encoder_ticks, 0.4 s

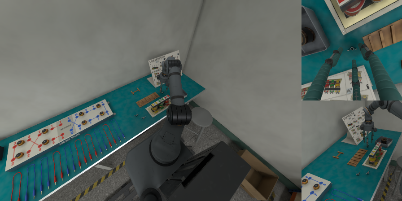R joints 63 -29 66 62 -16 61 -67, 534 -411 55, 1 0 -100, -29 96 0, 62. Torso joints 801. Camera 1 125 828, 50 -35 -79, -58 -82 0
2768,1716,2798,2748,1867,2739,1282,62,801

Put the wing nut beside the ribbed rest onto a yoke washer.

2775,1700,2814,2745,1864,2724,1305,38,802
